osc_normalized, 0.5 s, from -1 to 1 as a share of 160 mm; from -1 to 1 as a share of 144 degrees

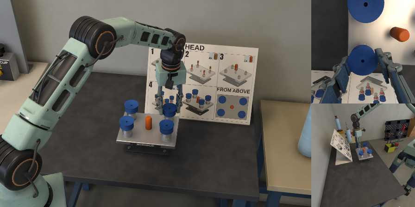R 377 -503 961, 0 1 -100, 8 100 1, 49. Base. Camera -705 -160 1930, 74 -20 -64, -26 -97 0

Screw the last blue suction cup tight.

[-0.002, -0.003, 0.004, -0.005, 0.002, -0.437, 0.42, 0.000, 0.000, 0.000]
